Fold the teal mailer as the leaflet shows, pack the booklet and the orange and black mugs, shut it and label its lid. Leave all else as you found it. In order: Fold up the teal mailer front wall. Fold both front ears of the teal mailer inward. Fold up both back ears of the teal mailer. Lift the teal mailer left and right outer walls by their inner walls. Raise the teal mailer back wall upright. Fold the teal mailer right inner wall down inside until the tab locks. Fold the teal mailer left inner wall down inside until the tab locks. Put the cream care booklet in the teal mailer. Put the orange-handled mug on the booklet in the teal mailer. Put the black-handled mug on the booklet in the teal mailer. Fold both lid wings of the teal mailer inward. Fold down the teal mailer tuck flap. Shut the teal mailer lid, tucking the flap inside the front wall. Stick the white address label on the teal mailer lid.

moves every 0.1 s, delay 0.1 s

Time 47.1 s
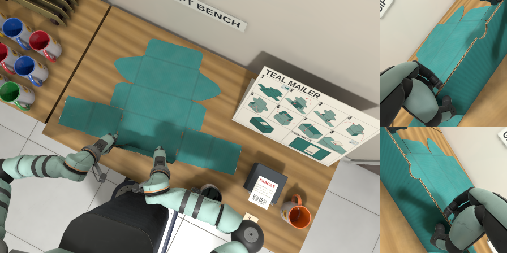C584 R470751247500600500502500600004t514526590i516548590m506537553e537698192 L425752259500600500451500413001t515471590i515453591m506462553e341724234

R502498506t500499500i500501500 L501498507i500499499
R503498507t500498500i500503500 L501498508t500502500i500498499
R505498507t500497500i500503500 L499498508t500502500i500498500
R506497506t499494501i500507500m500500501 L498497508t499506500i499494500m500500501
R508495503t499489500i499514500m500499504 L495496506t498512500i498487500m500501504
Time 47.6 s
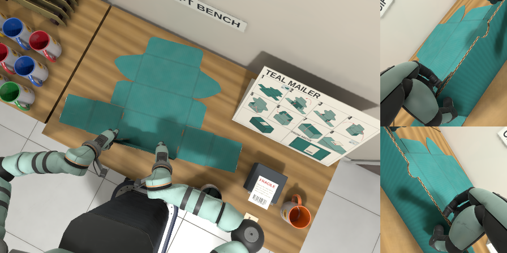C584 R472751251500600500502500600009t514523591i516552591m506538555e537697192 L426751264500600500451500413006t515475591i515450591m506462555e342723235

R510493500t497486499i498517500m500500505 L492494505t498517499i498481499m500501506
R512488499501497500500t498488498i498515499m500500505 L489487505501503500500t497514498i498482498m500501506
R514482498502494500500t499492497i498511499m500500504 L487481506502506499500t499505500i499491499
R517476498502491500500t500498499i499502500 L485477507502510499500t500499500i500500501
R520476500502488501500t501508499i500491500 L485477510502513498500t501497500i500505501m500500501
